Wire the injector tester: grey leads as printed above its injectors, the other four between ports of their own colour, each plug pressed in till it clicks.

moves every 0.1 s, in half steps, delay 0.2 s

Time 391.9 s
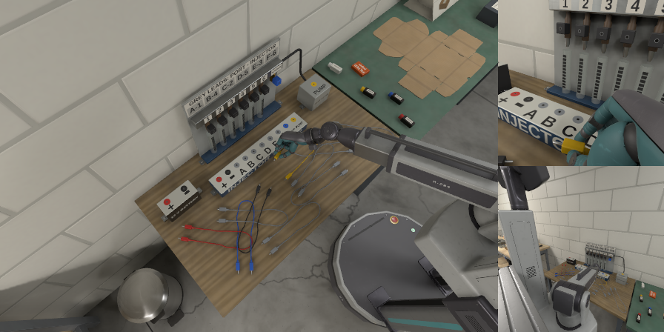C564 R530769389458582462424490564000t516539621i516564622m507533575r492529567l484530558e594724379

R527378533513500510500t502513495i502486497
R533378530511500508500t502515494i503484496
R538380524511500508500t502517493i503482495m500500499
R542380520513500507500
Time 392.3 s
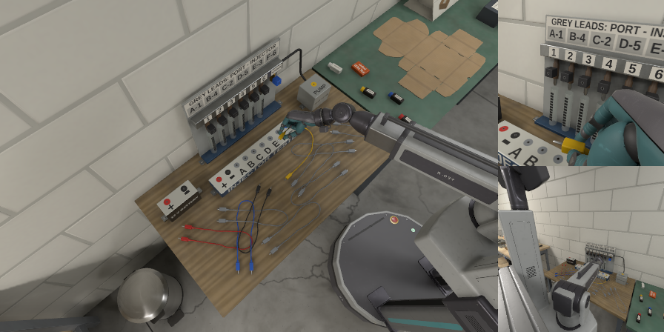C564 R533740397451582471426478563000t516540621i516564622m507532571r492529564l483531556e599706381

R545380514511498506500i502481494
R547380510511496503500t502517492
R549380507511494503500
R549382504511494500500
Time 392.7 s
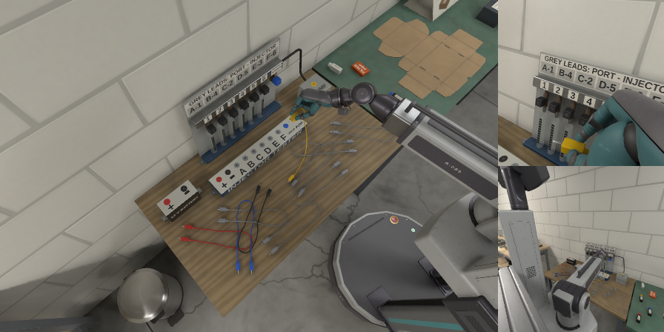C564 R542715401447582478427470561000t516540621i516563622m507532570r492529564l483531556e608687382

R549382501511496500500
R548380500514496500500
R545380497516498501500
R541380496516498501500
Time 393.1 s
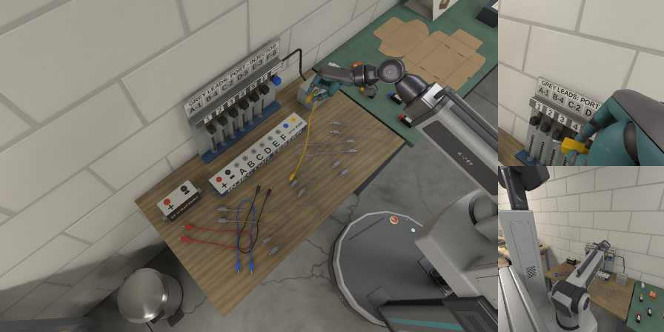C564 R551693401448584483425465556000t516540621i516563622m507532570r492529564l483531556e617667381

R544382496514498500500
R549386501514500497500
R557430514508504492500
R562506534497508483500
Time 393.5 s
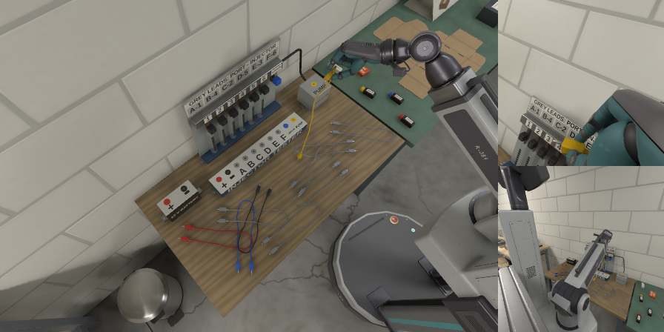C564 R561664401448585493424458550000t516540621i516563622m507532570r492529564l483531556e624647377

R566564550487510476500
R569586555482512473500
R575586555480514472500
R582578557482516473500
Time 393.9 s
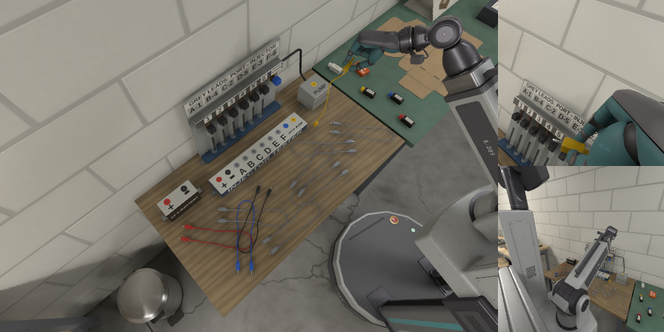C564 R575667407459591493423470556000t516540621i516563622m507532570r492529564l483531556e632641380

R589572558483518477500
R593566557486520480500
R596562557487522482500
R598560558486522483500
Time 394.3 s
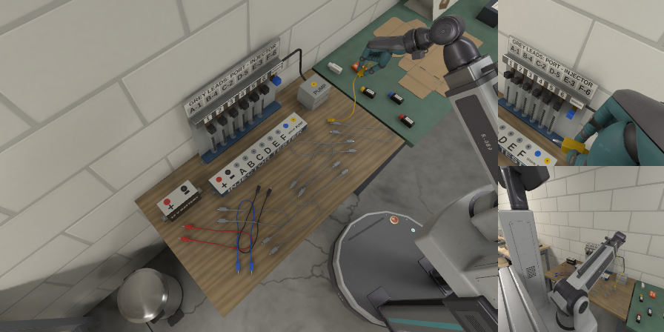C564 R593684419473595484427491568000t516540621i516563622m507532570r492529564l483531556e639648390

R592562564486522483500
R582568571487522484500
R557578576497522480500
R523588579511522469500
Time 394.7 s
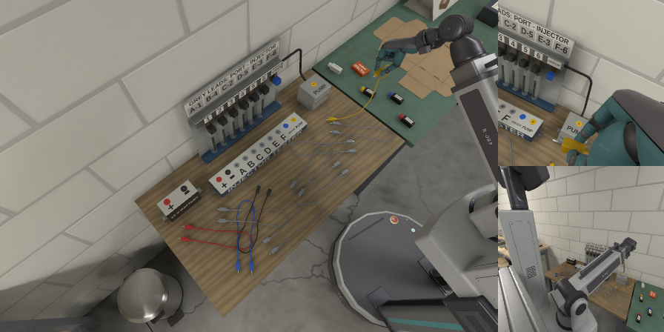C564 R613697431481596477438506579000t516540621i516563622m507532570r492529564l483531556e650655399

R484590578527518459500
R450584569538508453500
R428576558544500451500
R417566549545492449500
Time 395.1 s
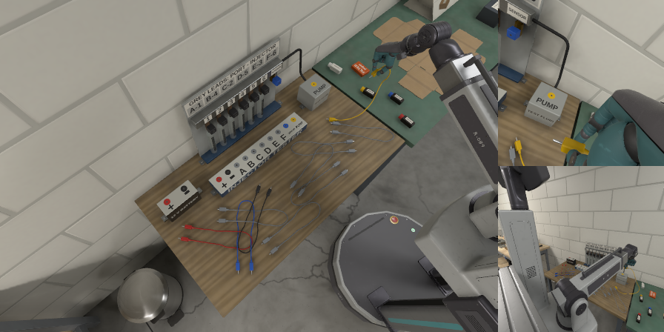C564 R617716446501599488452511587000t516540621i516563622m507532570r492529564l483531556e646666407

R411562544547486451500
R409562542545482452500
R411564541544480453500
R409568542544476453500
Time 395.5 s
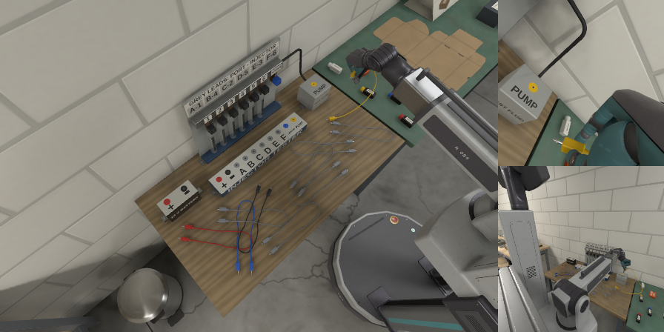C564 R602730458536591520448501586000t516540621i516563622m507532570r492529564l483531556e620680406

R412572542540476458500
R419574544533476462500
R431570541524480470500
R443564537514484480500t502517493
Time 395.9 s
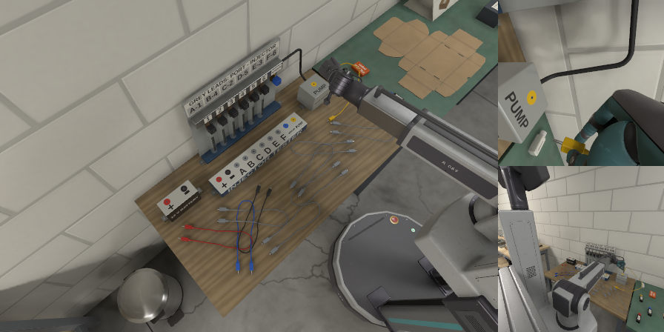C564 R585743467556566550435497576000t516540621i516563622m507532570r492529564l483531556e597701405

R460550528507490490500
R475536520501496496500
R484520513499498499500t501514495i502485496
R493508507t500508497i501492498r500500498
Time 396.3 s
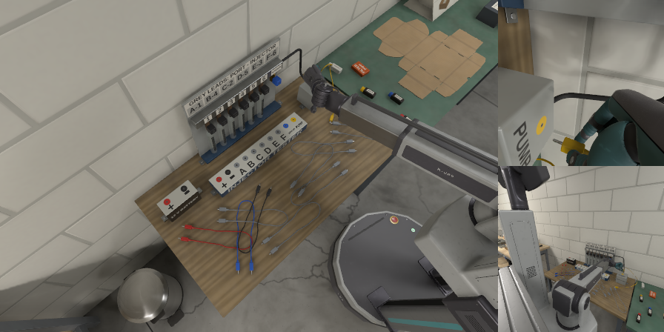C564 R575755475559553561429499570000t516539622i516563622m507532570r492529564l483531556e585718409

Rt501506498i501494499
hold
R501500501
Rt500508497i501492498
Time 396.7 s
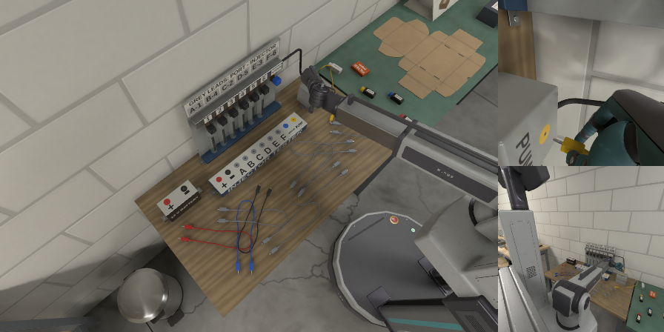C564 R574757476559553561428500570000t516539622i516564622m507532570r492529564l483531556e583720411

hold
R503500500
hold
hold
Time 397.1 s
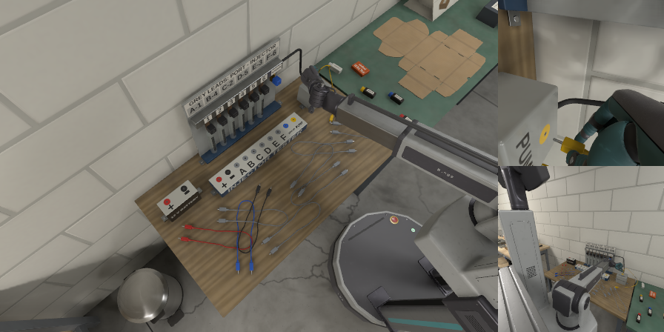C564 R574757476559553561428500569000t516539622i516564622m507532570r492529564l483531556e583720411

hold
R499506501508500497500
R497510500517500494500
R496514499520500494500
R496512499517500494500
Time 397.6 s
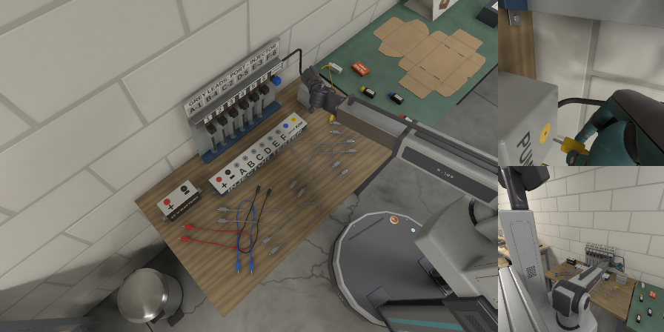C564 R574757476559552562428499569000t516539622i516564622m507532570r492529564l483531556e583722410

R497512500510500496500
R501508501
R503506503
R501508501
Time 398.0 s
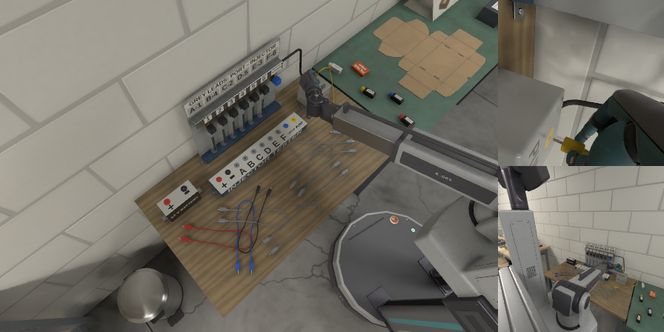C564 R573760475561542567428494569000t516539622i516564622m507532570r492529564l483531556e581729408

R501510501
R501510501
R503508503
Rt501509497i501490498
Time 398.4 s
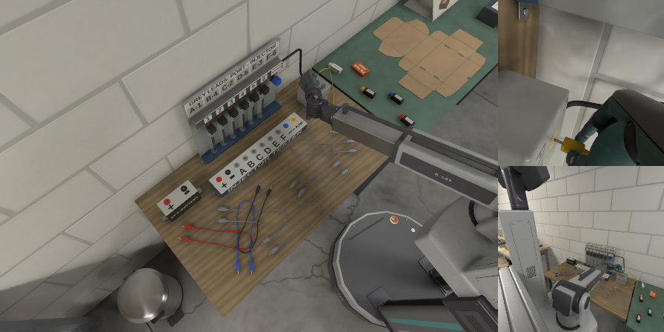C564 R573761475561542568428494569000t516539622i516564622m507532570r492529564l483531556e581731408

Rt503511496i502488497
Rt503513496i502485497
Rt504517493i503480494
R503506500501502501500t505527486i505469488m500500501r499501499l501500502
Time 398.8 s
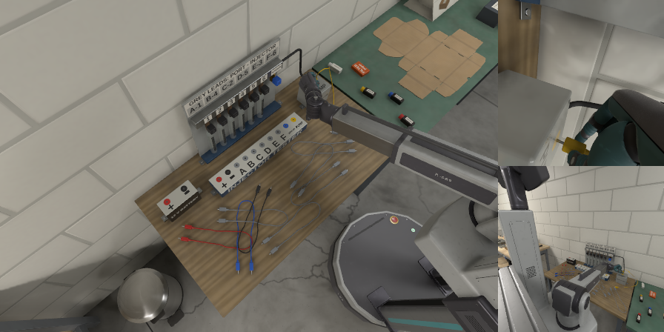C564 R573762475561542568428494569000t514540622i515564622m507532570r492529564l483531556e581731408

R506510500503502500500t506532481i507465484l501500501
R506516500t506533481
R506520500501500499500i506465484
R504522501t506531482m500500499
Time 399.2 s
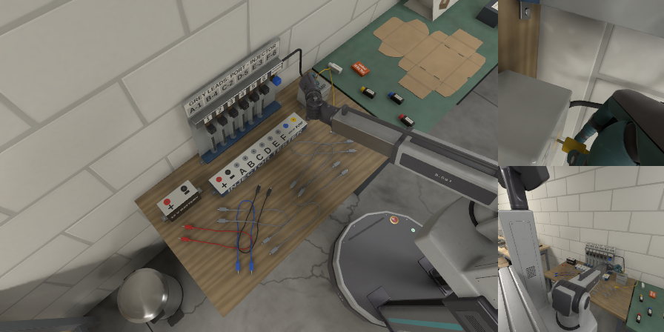C564 R573762475561541568428492569000t515540622i516563622m507532570r492529564l483531557e581732407

R506522503t507530483i507464485
R506524503t507532480r500500498
R506520503
hold
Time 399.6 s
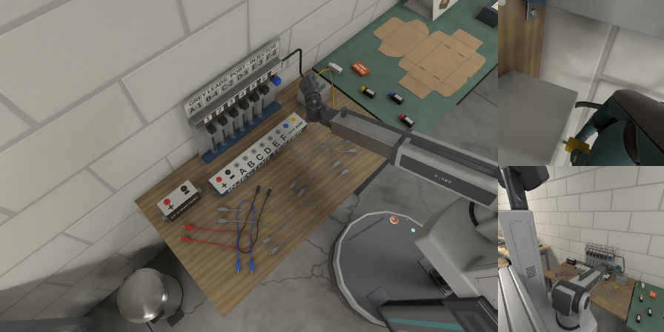C564 R573764475561539569428492569000t511543621i515565623m507533570r492529564l483531557e581735407

Rt512529483i507461484
hold
hold
R507510504
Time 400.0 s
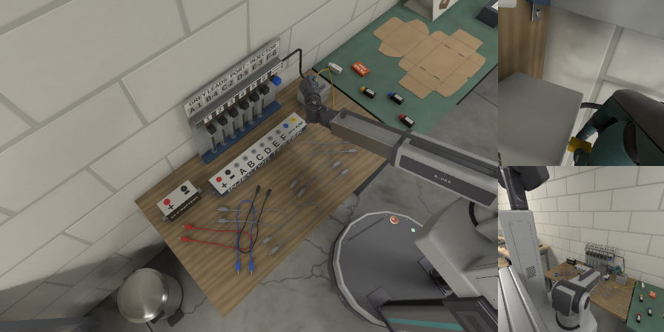C564 R573766475561540569428492569000t510545619i515567623m507533570r492529564l483531557e581736407

R508512506
R507512501
R504512499t512528483i507462485
R503514500
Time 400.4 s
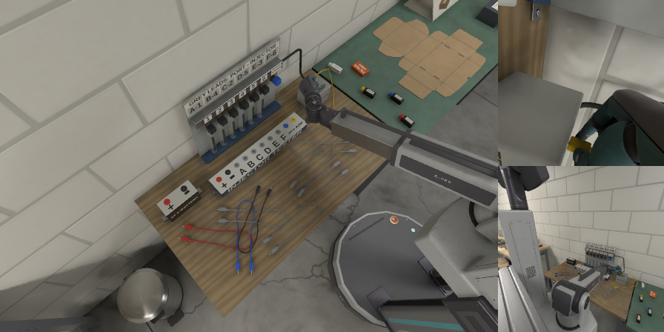C564 R573766475561540569428492569000t510545620i516566623m507533570r492529564l483531557e582736407

R506514503
hold
Rt510529482
hold
hold
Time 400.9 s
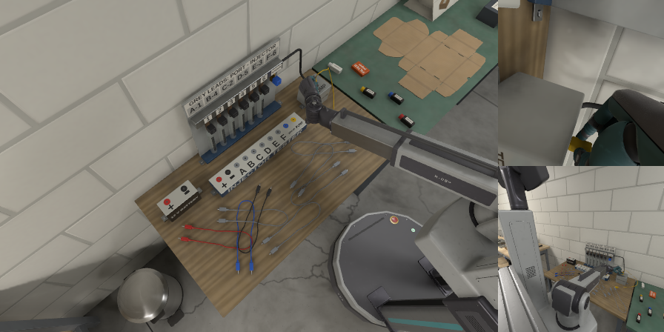C564 R573766475561539569428492569000t510545619i515567623m507533570r492529564l483531557e582737407

R503506503t506515493i503479495r500500499
R501500501t501500500i500499500r500500501l500500501
R500496503t501499500i500501500r499500500l499500500
R500494503r500500499l500500499
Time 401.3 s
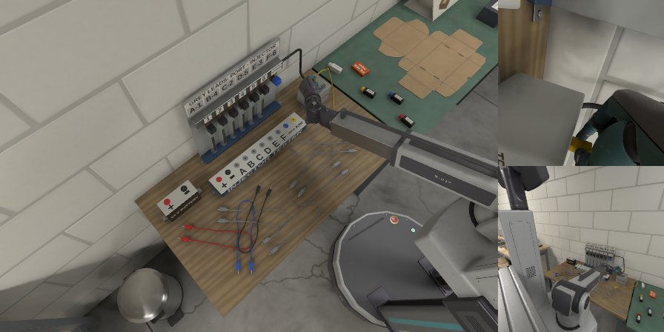C564 R573766475561539569428492569000t509545619i515567623m507533570r492529564l483531557e581736407

R500492503t500500499i500501500r500500499l501500500
R500492503i500501500l501500500
R499492504t500499499i500503500
R499492504t500499499
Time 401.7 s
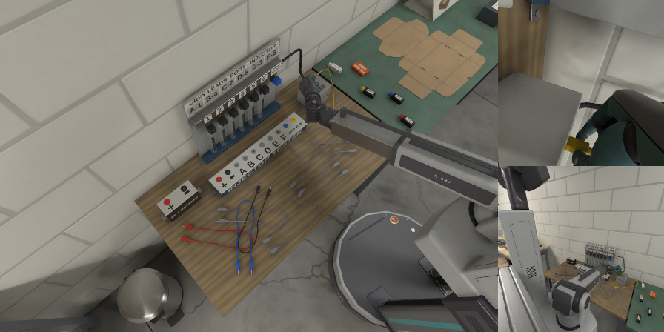C564 R573765475561540568428492569000t510542620i515569623m507533570r492529564l483531556e581735407

Ri500501500
Rt499501500i500499500
Ri500498500
Ri500497500
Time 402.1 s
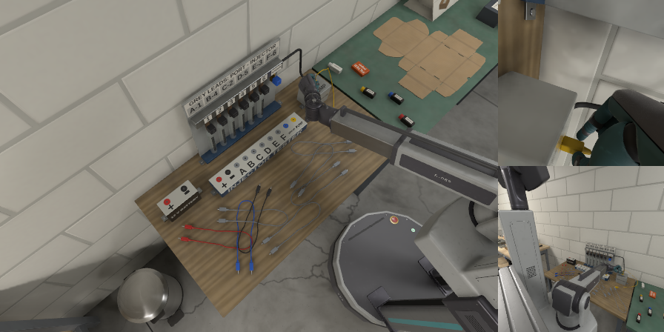C564 R573764475562540568428493569000t510540619i515571623m507533570r492529564l483531556e581734407

Ri500497500
R500502503t500502499i500497500
R499504504i500498500
Ri500498500
hold
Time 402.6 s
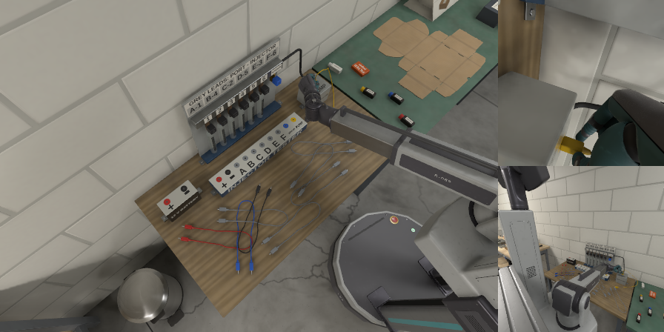C564 R572764475561540568428492569000t509540620i515567623m507532570r492529564l483531556e581734407

Rt501504499
hold
Rt507497502i500498500m499504517r499502514l499502515
Rt507495502i501495499
Rt506497502i500499500
Rt503512496i502486497m500501503r500501501l500500502
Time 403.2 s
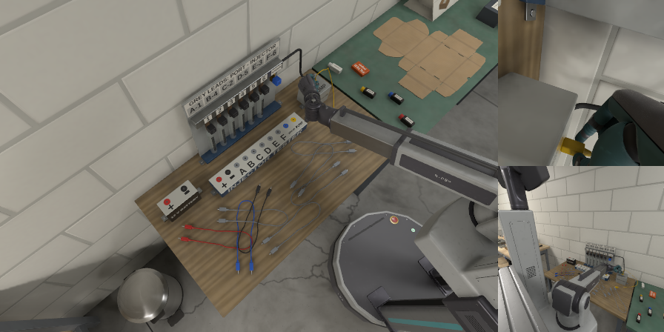C564 R572764475561540568428492569000t509539620i515566623m507533573r492529567l483531559e580734408

Rt503526488i504474491m500498496r500499496l501499497
R501500501t505533480i507464484l502499496
Rt505531481m500498496r500499496l502500496
Rt505532481i502464483m500498496r500499496l502500496
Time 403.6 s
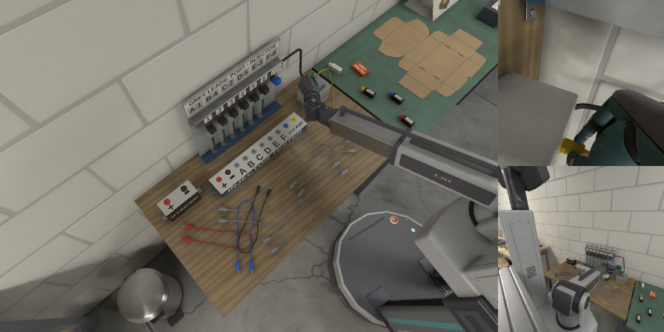C564 R572764476561540568428492569000t515539621i518562622m506536585r492531576l482532569e580734408

Rm501499496r500499496l501500496
Ri506465484m501499496r500499496l501499496
Rt507533481m501499496r500499496l501499496
Rm500499496r500499496l501500496
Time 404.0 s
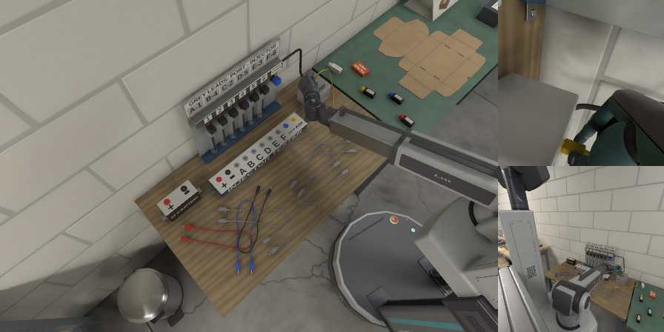C564 R572765476561540568428492569000t514539621i516561622m506534581r492529572l483531563e580734408

Rm500499496r500499496
Rm500499496r500500496l500500498
Rm500499496
Rm500499496r500500497l500500499
hold
Rm500500497r500501498
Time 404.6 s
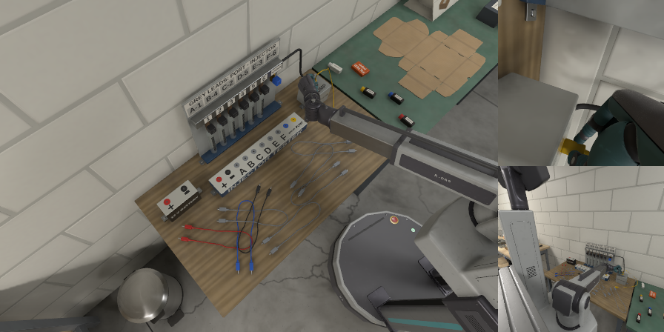C564 R572764476561540568428493569000t514539621i517561622m507532573r492528566l483531557e580734408

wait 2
R506502503
R506506503
R503510500
R501510499
R503510500
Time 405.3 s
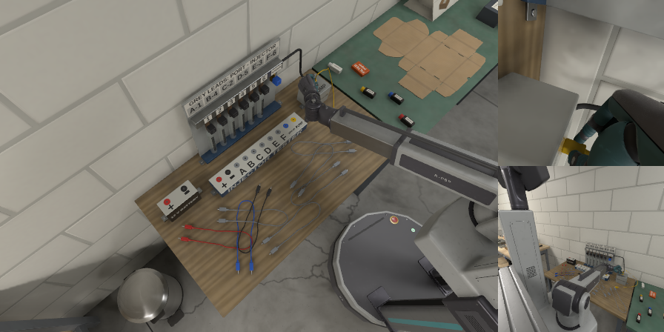C564 R572765476561540568428492569000t514540621i516562622m507532570r492529564l483531556e581735408

R504508501t510531482r499500498
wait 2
R501502501t508524488i505472490r500500499
R499496501t502509497i501490498
R494494500t499500500i500501500r501500500
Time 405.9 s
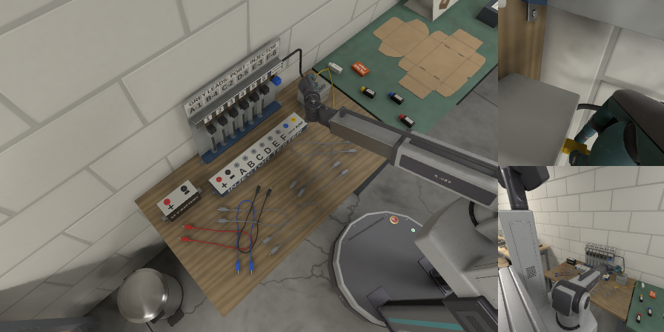C564 R572765475561540568428492569000t513540621i516562622m507532570r492529564l483531556e581735408

R492494497t499500499r500500501
R487494490t500501499i500501500r499500500
R484494482t500501499i500501500r499500500
R489486469499500501500t500499499i499504500
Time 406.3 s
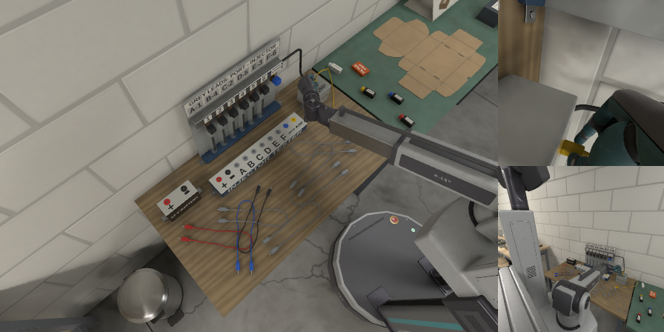C564 R571764475562540568428493569000t513537622i516563622m507532570r493529565l483531556e580734407

R500478455496498504500t500491501i499507501m500500503r500500503l499501504
R523476435484496510500t501489501i499507501m500502511r500499506l500500505
R548480421472494517500t502491501i500504500m500501508r500502509l500500509
R571486415459492524500i501500500l500499508
